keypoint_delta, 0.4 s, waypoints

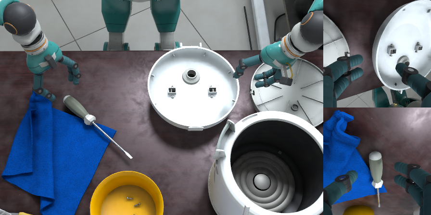R -245 950 511, 24 94 -22, 68 0 73, 58, tips 0 -40 146, 12 35 147, -12 35 147. L 252 906 522, -43 90 -1, -90 -43 0, 51, tips 0 38 146, 12 -30 147, -12 -30 147. Camera 1028, 2 90 43, 100 -2 0

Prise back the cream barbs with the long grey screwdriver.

R505509495503500505495500496t500504500i500499500m500499500 L500500500510504500491495500t500492499i500503499m500503499
